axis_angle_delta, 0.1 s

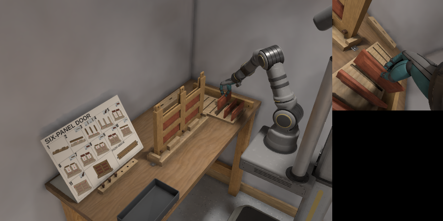R 454 -221 120, 0 0 -100, 100 0 0, 4, tips 13 31 104, 18 47 106, 3 47 105. Base. Camera -109 1132 979, 49 -67 -56, -81 -59 0

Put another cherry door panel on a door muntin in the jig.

position: 0.1 0.1 0.6; gripper: 0.0; thumb: 0.0 0.9 -0.3; index: 0.0 -0.4 -0.1; middle: 0.0 -0.4 -0.2
base: 0.0 0.0 0.0
